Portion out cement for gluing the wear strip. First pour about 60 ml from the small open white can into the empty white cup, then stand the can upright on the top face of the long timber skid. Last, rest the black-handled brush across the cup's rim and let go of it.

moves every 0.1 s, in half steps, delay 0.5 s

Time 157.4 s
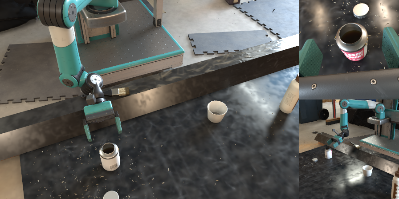C546 R462689388530541414406500467094e431601435

R503528488
R502514494
hold
hold
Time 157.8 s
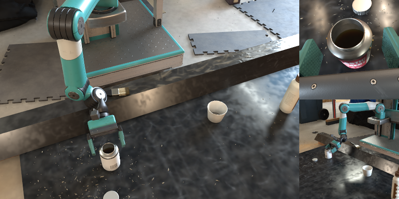C546 R464702381530541414406500467094e436612434

hold
R499502502500500500460
R499502502498500499460
R500502500498500499464
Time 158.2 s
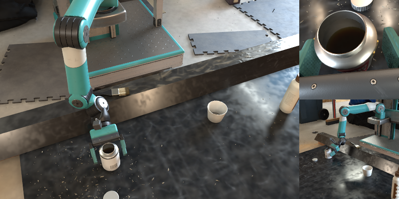C546 R465707379530541414406500467094e437615434

hold
hold
hold
hold
hold
